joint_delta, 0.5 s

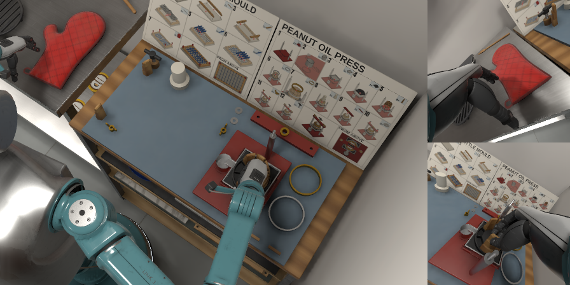R joints 101 117 -104 122 85 -43 20, 336 -479 180, 7 25 -97, 98 -18 3, 5, tips 15 37 124, 24 57 125, 6 56 125. L joints 11 39 -8 133 27 -92 30, 415 281 122, 0 0 -100, -100 0 0, 96, tips 15 12 123, 21 -106 124, 4 -106 125. Torso joints 364. Base. Camera -57 -578 1387, 34 16 -92, 42 -91 -1

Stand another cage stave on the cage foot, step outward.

R500475494471531503455495t501510497i499496499m500496498 Lt500500500m500500500 B500500500
